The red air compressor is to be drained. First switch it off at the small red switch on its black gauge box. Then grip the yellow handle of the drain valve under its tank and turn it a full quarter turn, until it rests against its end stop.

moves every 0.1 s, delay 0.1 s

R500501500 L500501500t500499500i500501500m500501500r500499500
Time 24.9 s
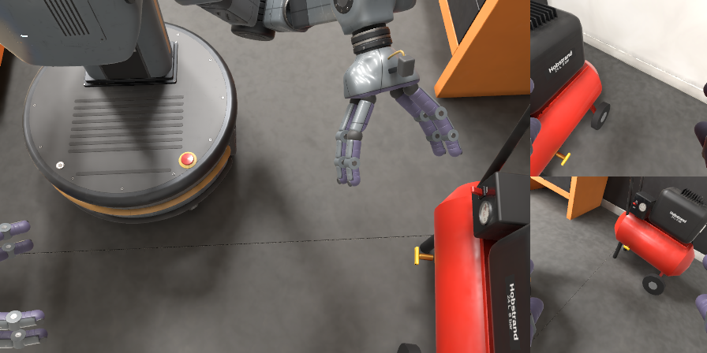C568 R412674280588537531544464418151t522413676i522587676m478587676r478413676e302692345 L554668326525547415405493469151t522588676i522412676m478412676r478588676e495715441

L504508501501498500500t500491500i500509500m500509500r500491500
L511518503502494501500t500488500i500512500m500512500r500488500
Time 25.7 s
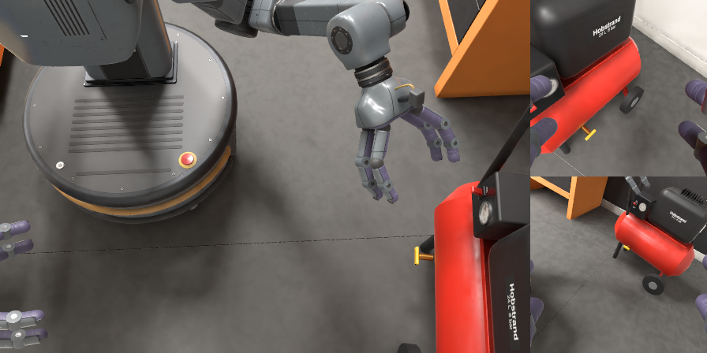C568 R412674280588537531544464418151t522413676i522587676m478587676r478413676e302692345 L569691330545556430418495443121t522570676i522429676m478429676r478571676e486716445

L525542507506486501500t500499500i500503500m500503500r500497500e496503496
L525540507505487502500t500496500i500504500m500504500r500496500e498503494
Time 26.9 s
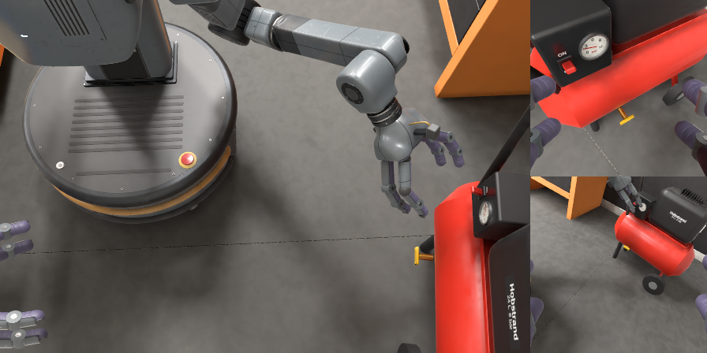C568 R412674280588537531544464418151t522413676i522587676m478587676r478413676e302692345 L584715335559564451436500423116t522568676i522433676m478433676r478567676e482719442

L522512481
L523513481500499500500
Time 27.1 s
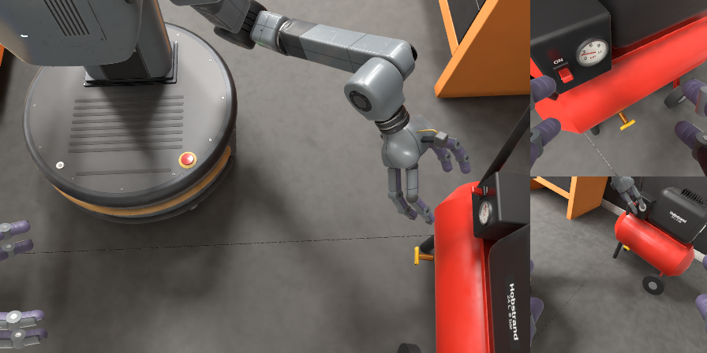C568 R412674280588537531544464418151t522413676i522587676m478587676r478413676e302692345 L588717331559564451436500423116t522568676i522433676m478433676r478567676e486719439

L517515486e511503485
L509516492e503503491
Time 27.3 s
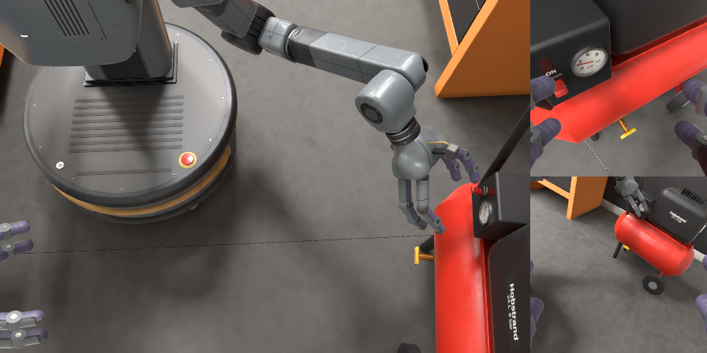C568 R412674280588537531544464418151t522413676i522587676m478587676r478413676e302692345 L594720327559565452437500422116t522568676i522433676m478433676r478567676e491719436

L503518497500500500500e497501498
L499518499e494501501
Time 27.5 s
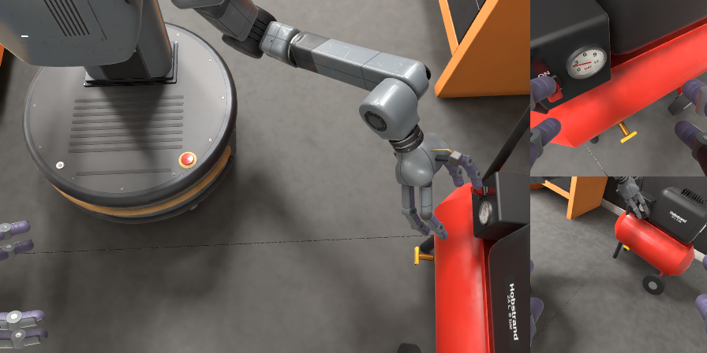C568 R412674280588537531544464418151t522413676i522587676m478587676r478413676e302692345 L595724326559565452437500422116t522568676i522433676m478433676r478567676e491720434

L497518500e492501502
L497519501
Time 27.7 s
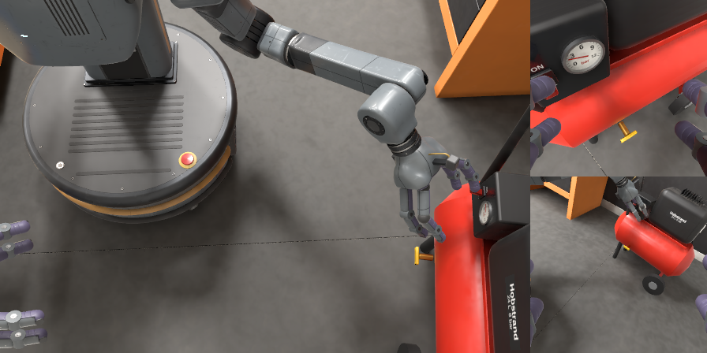C568 R412674280588537531544464418151t522413676i522587676m478587676r478413676e302692345 L595727326560564452437501422116t522568676i522432676m478433676r478567676e490720434

L499514501
hold
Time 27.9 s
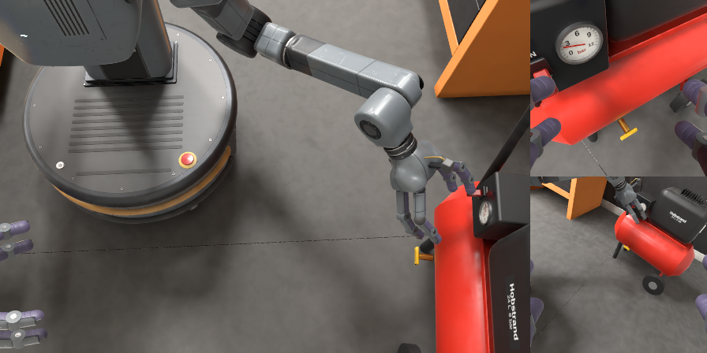C568 R412674280588537531544464418151t522413676i522587676m478587676r478413676e302692345 L594730326560564452437501422116t522568676i522432675m478433676r478567676e488720434

Li500500501
hold
L498503501499500502500t500492500i500506500m500505500r500495500
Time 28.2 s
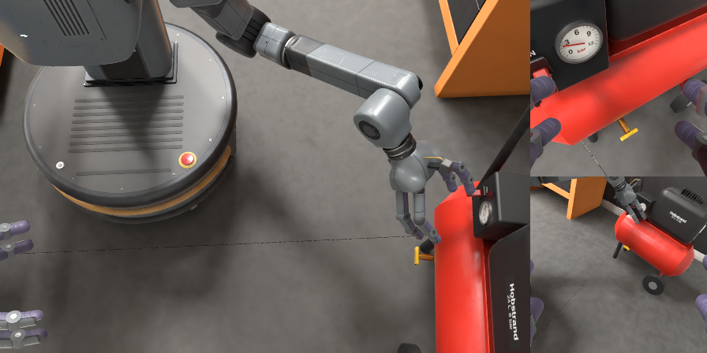C568 R412674280588537531544464418151t522413676i522587676m478587676r478413676e302692345 L594730326560564452437501422116t522568676i522432676m478433676r478567676e488720435

L491503502496498503500t500487500i500512500m500512500r500488500
L483503503492495505500i500512500m500513500r500487500
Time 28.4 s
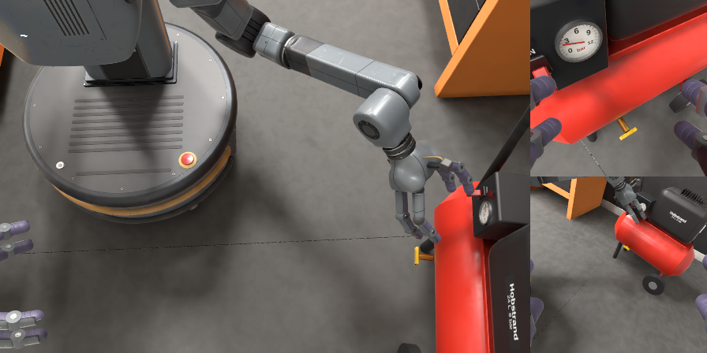C568 R412674280588537531544464418151t522413676i522587676m478587676r478413676e302692345 L593731326560564452438500422110t522564676i522435676m478435676r478565676e487720435

L479505503488493507500t500493500i500513500m500513500r500487500
L479510503486491507500i500512500m500512500r500488500
